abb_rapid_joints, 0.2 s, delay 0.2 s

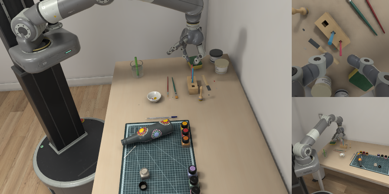R joints -40 65 18 51 -40 79 -150, 557 544 163, 0 0 -100, -100 -5 0, 24, tips 0 -25 176, 30 124 157, 0 22 178, -30 124 157. Torso joints 794. Camera 1246 -362 893, -59 49 -65, 70 71 -9
MoveAbsJ [-39.9,64.6,18.1,51.1,-40.2,78.8,-149.9], vmax, fine, tool0;
g_MoveTo 23.9;
Set_thumb [0.0,-24.7,176.0];
Set_index [30.3,124.4,157.1];
Set_middle [0.0,22.5,178.4];
Set_ring [-30.3,124.4,157.1];
Set_torso [793.7];

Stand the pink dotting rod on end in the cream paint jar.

MoveAbsJ [-40.2,67.3,18.1,50.8,-39.9,75.9,-148.3], vmax, fine, tool0;
g_MoveTo 23.6;
Set_thumb [0.0,-24.3,175.9];
Set_index [30.3,124.5,157.0];
Set_middle [0.0,23.4,178.4];
Set_ring [-30.3,124.4,157.0];
